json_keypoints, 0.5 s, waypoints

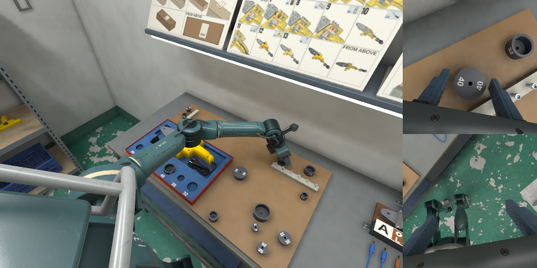R 382 -292 1159, 0 0 -100, 0 -100 0, 110. L 703 328 847, 47 -6 -88, -13 -99 0, 64. Base. Camera 219 -112 1561, 18 68 -71, 96 -29 -4
{"right": {"points": [381.5, -292.1, 1278.6, 381.5, -227.1, 1158.6, 381.5, -357.1, 1158.6]}, "left": {"points": [646.4, 334.9, 952.6, 697.2, 286.1, 846.8, 708.0, 369.4, 846.9]}, "base": [0.0, 0.0, 0.000]}

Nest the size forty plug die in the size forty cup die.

{"left": {"points": [646.5, 334.7, 955.2, 699.0, 298.7, 849.4, 706.4, 356.3, 849.5]}, "base": [0.1, 0.1, 0.000]}
